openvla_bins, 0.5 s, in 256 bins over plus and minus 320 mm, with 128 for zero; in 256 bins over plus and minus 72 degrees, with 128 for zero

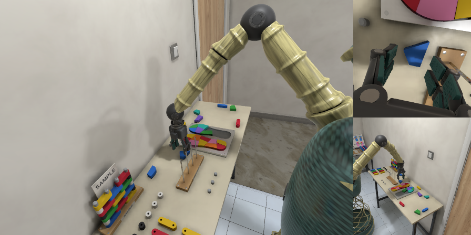R 24 166 982, 13 83 53, 81 22 -55, 64. Base. Camera 730, -12 -84 -53

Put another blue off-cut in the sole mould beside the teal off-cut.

130 134 132 128 128 128 137 128 128 128
